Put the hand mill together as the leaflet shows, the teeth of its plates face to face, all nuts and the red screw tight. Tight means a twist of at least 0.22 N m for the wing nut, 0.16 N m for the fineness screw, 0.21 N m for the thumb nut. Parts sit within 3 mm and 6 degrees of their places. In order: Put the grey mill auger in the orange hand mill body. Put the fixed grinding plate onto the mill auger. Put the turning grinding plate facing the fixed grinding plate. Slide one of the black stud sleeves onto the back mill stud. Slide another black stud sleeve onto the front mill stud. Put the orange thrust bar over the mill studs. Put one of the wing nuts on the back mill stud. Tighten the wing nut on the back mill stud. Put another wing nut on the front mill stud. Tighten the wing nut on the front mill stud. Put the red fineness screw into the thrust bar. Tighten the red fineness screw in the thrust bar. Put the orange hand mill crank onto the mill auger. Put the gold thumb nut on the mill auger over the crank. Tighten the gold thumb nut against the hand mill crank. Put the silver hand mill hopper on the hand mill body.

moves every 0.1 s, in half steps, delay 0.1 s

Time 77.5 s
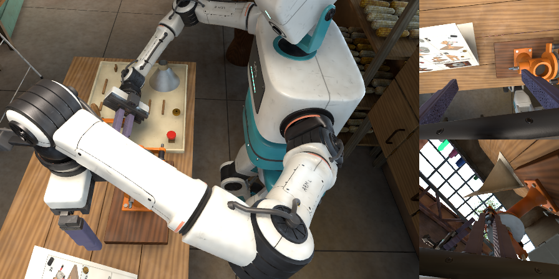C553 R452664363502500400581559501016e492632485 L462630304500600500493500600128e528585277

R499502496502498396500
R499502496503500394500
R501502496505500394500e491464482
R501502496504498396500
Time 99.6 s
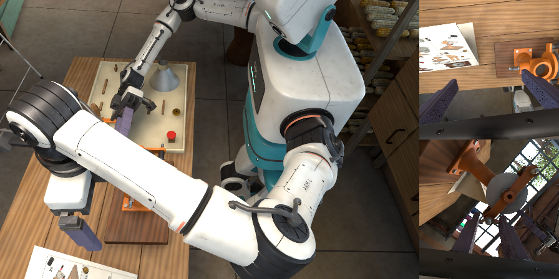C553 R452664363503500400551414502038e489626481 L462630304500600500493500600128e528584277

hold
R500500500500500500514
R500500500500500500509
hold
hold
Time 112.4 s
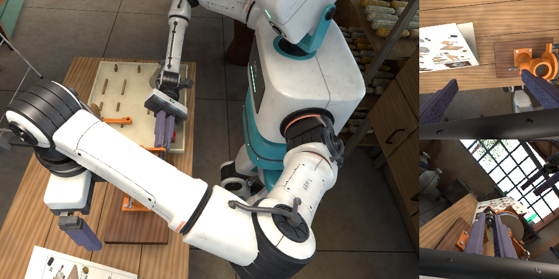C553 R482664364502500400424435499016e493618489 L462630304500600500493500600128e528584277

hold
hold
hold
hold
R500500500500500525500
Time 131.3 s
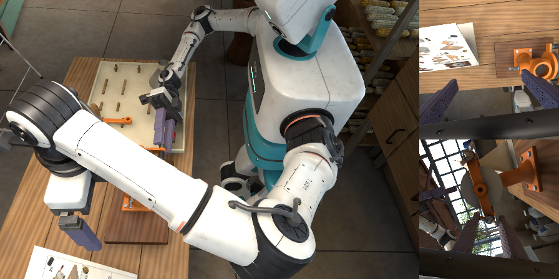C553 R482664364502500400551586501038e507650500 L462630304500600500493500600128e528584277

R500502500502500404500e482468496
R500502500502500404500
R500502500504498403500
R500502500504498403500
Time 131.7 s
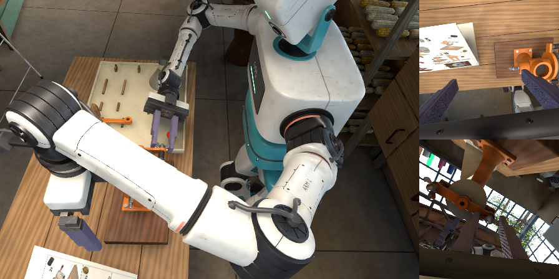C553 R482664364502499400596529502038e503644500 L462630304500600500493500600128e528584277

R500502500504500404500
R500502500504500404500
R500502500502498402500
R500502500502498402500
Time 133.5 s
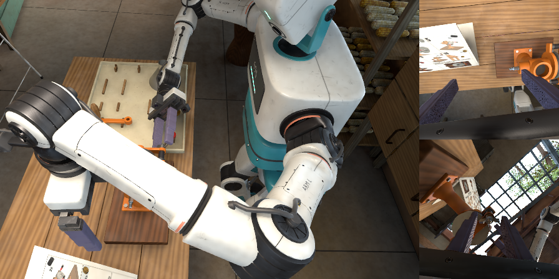C553 R482665366502500400564423502047e499632498 L462630304500600500493500600128e528584277

R503478562529494566500
R501468555540488591500
R502464547543480596500e531378521
R502464540543472594500e533384509
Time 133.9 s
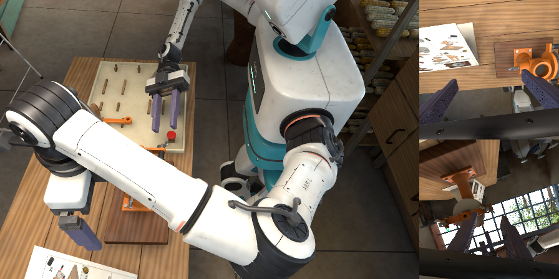C553 R482659379502523403593464494047e505615507 L462630304500600500493500600128e528584277

R500466538544464592500e532374487
R502468534544454590500e531370470
R502472532546446586500e532380458
R503478530545440582500
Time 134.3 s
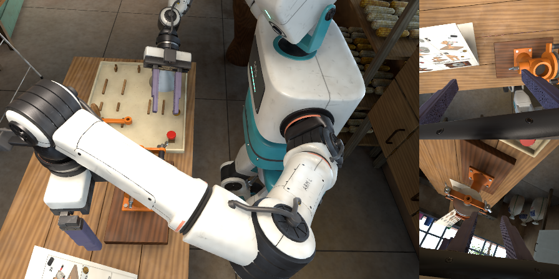C553 R482652387502555416593530522047e512589506 L462630304500600500493500600128e528584277

R503484530545432575500
R502492528545426569503
R503500524545422563500
R503510522545418555500
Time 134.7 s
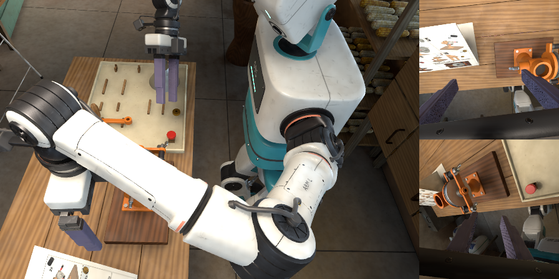C553 R483649393502581441540553574048e517572496 L462630304500600500493500600128e528584277

R501522521546412546496
R500542519545408538500e471486428
R501568515543408531500
R503592511539414521506
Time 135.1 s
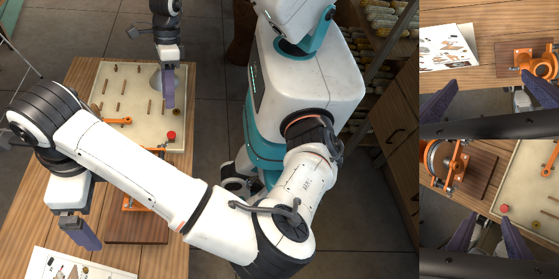C553 R483656398501597474466525591049e513566482 L462630304500600500493500600128e528584277

R502612507534428513500
R501614504525446506500
R501602503516464503500
R500572500508482502500e477524459
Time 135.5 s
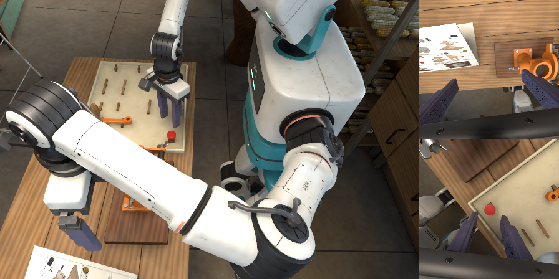C553 R484680399501600498424502565046e502572464 L462630304500600500493500600128e528584277

R500534500502494501500e493508481
Re501500498
hold
hold
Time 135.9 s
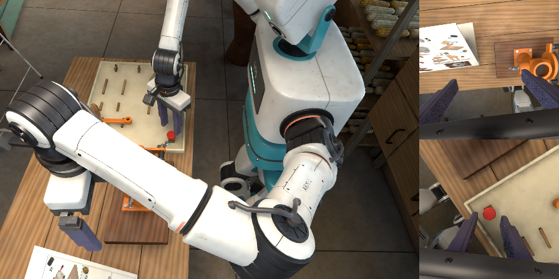C553 R484687399500600500421500561046e499576459 L462630304500600500493500600128e528584277

R500520500
R500540500
R500544500500502500500
R498538499
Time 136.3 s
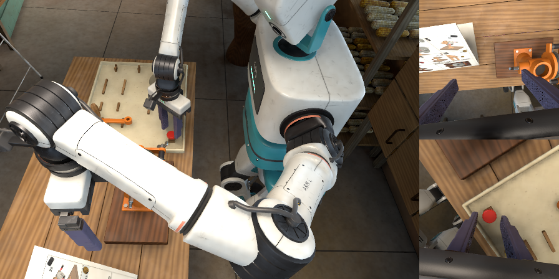C553 R484692399501600500421500561046e497577457 L462630304500600500493500600128e528584277

R500528500
R500518500
R500508500
hold
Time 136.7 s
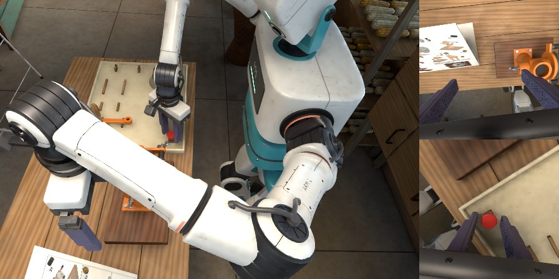C553 R484698399500600500421500562046e495581455 L462630304500600500493500600128e528584277

hold
R500500500500500500460
R500500500500500500460
R500500500500500500460
hold
R500500500500500500471
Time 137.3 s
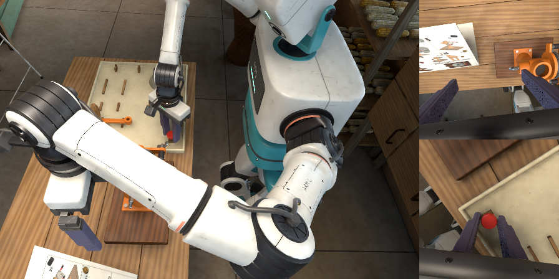C553 R484698399500600500421500562029e495581455 L462630304500600500493500600128e528584277

hold
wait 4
R500476500499498502500
R498450499496492501500
R496432494479472501500
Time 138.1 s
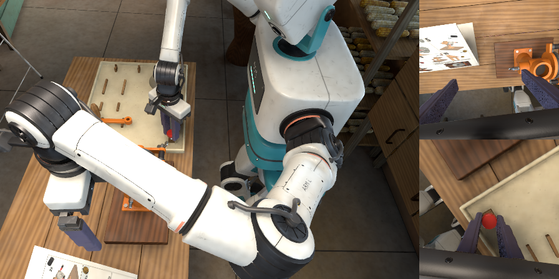C553 R484694399499600499421500561029e496580456 L462630304500600500493500600128e528584277

R492428487461450504500
R485438481453440510500
R482456477451438516500
R479466474451438522500
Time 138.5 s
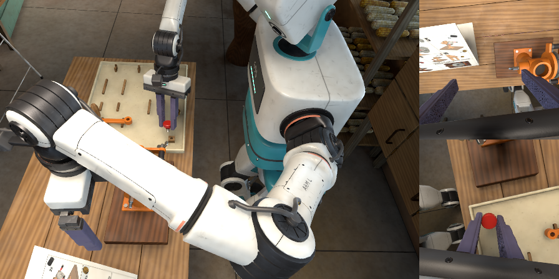C553 R481680396500596470404508526029e499581478 L462630304500600500493500600128e528584277

R478470472451438528500e510582592
R478474472449442534500e513588578
R478476472450448538500
R478478472451454541500
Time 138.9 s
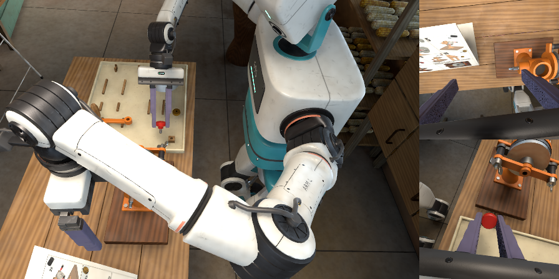C553 R477673390501578437403486481029e501598498 L462630304500600500493500600128e528584277

R479480472452458543500
R481484473456464545500
R483484474457470547500
R483484474457474549500
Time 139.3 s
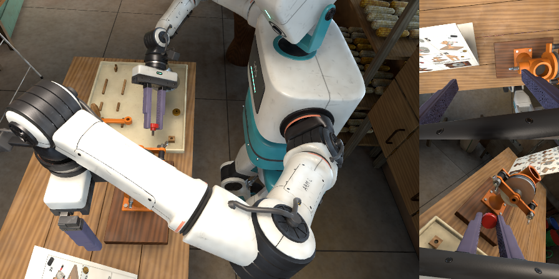C553 R472669384502552415422447466029e505621507 L462630304500600500493500600128e528584277

R483486474457478549500
R484488472458482552500
R486488470457486554500
R489490463457490555500
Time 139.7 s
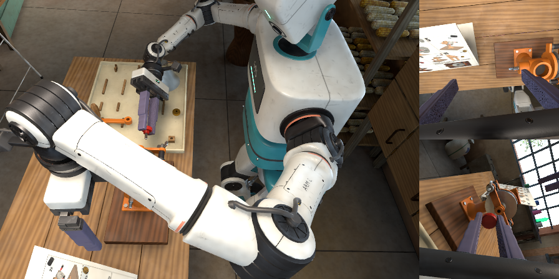C553 R468666378502523403454414479029e509644506 L462630304500600500493500600128e528584277

R491492462458496552500
R495496475473500531500e525576455
Re512532483
R500500500
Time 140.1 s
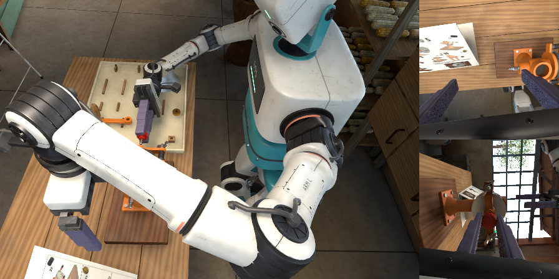C553 R467665372501499400482402500029e515666496 L462630304500600500493500600128e528584277

R500500500
hold
R500502494
R500500487e498508487
